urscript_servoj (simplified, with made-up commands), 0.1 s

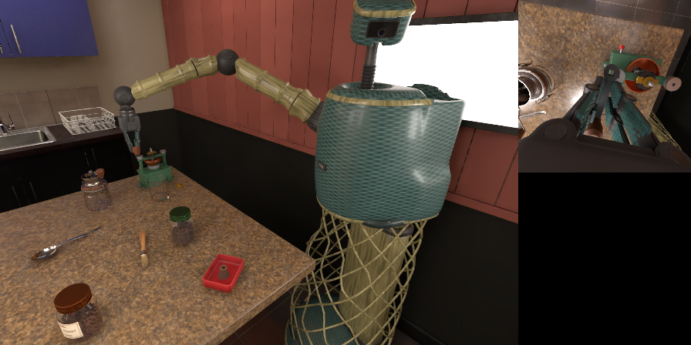R joints 127 38 28 67 133 71 82, 894 -502 212, 1 0 -100, -97 -25 -1, 14. Torso joints 807. Base. Camera 729 839 637, -29 -86 -41, -95 32 0
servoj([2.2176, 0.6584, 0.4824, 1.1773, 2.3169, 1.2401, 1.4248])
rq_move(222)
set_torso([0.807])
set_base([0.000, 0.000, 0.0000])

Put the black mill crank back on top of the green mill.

servoj([2.2911, 0.6608, 0.3656, 1.2136, 2.3857, 1.2214, 1.8205])
rq_move(255)
set_torso([0.805])
set_base([0.000, 0.000, -0.0003])
